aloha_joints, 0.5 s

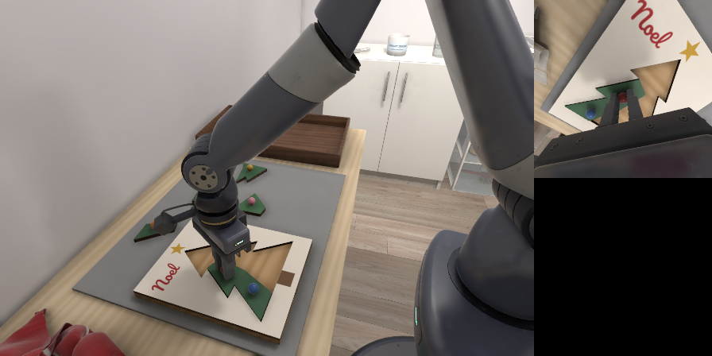R joints -16 45 89 0 45 -47, 501 127 45, 1 0 -100, 89 -45 1, 17. Torso joints 474. Base. Camera 258 456 511, 35 -75 -56, -91 -41 -2
[-0.280, 0.794, 1.555, -0.003, 0.785, -0.827, 0.15, 0.474, 0.000, 0.000, 0.000]

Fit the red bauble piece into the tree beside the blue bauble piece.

[-0.280, 0.797, 1.551, -0.003, 0.788, -0.826, 0.30, 0.474, 0.000, 0.000, 0.000]
